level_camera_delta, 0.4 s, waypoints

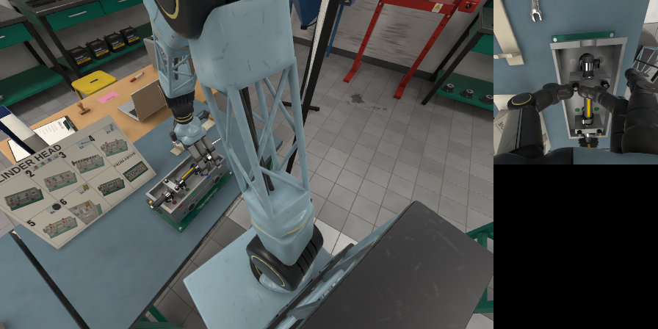R -204 630 536, 0 100 -1, 74 0 -67, 5, tips 0 -15 158, 30 96 176, 0 13 161, -30 95 176. Base. Camera 780, 0 79 61, 100 0 0

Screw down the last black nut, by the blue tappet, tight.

R500500501500474500501t500499500i500500500m500501501r500500500 B500500500
